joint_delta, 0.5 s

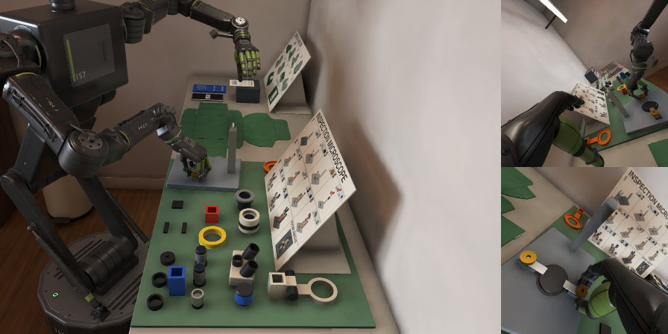R joints 61 10 -98 105 22 -78 80, 378 97 57, 0 0 -100, 91 42 0, 24, tips 15 27 124, 24 66 125, 7 66 126, -10 40 66, -21 39 60. L joints 74 107 -87 101 163 -55 -90, 358 430 275, 32 -38 -87, -55 67 -50, 96, tips 15 12 123, 21 -106 124, 4 -106 125, -13 -107 122, -28 -104 102. Torso joints 439. Base. Camera 998 -788 778, -37 76 -54, 88 47 6

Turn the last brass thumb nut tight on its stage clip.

R480476513489483434554486t501513497i499493499m499492498r500500499l500500499
